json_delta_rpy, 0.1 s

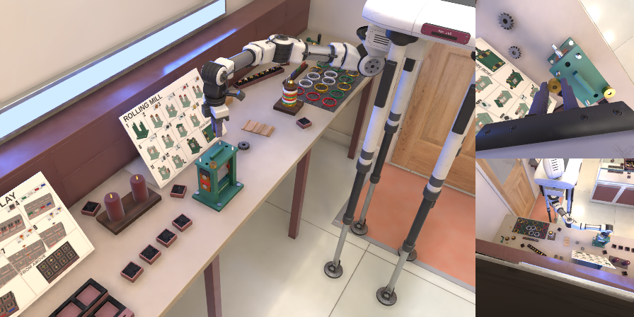R 524 592 233, 0 -1 -100, -86 50 0, 23. Base. Camera -190 1481 1110, 43 -61 -66, -82 -58 0

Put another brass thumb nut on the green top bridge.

{"arm": {"grip": 0.00}}
